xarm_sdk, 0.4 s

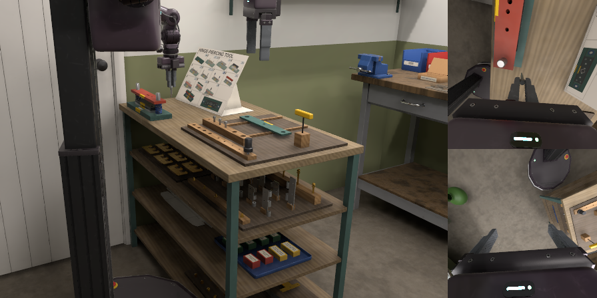R 337 -372 1235, 0 0 -100, 0 100 0, 110. L 203 611 973, 0 0 -100, 90 44 0, 11. Base. Camera 80 -1381 1361, 17 93 -33, 98 -17 1
right.set_servo_cartesian([336.6, -371.6, 1235.1, 179.8, 0.0, -179.8])
right.set_gripper_position(847)
left.set_servo_cartesian([203.2, 611.4, 973.0, -179.9, 0.1, 116.2])
left.set_gripper_position(82)
base.move(0.0, 0.0, 0.0)

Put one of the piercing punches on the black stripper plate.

right.set_servo_cartesian([336.4, -371.2, 1235.2, 179.8, 0.0, -179.8])
left.set_servo_cartesian([142.3, 694.0, 982.0, -179.9, -0.3, 157.9])
left.set_gripper_position(0)
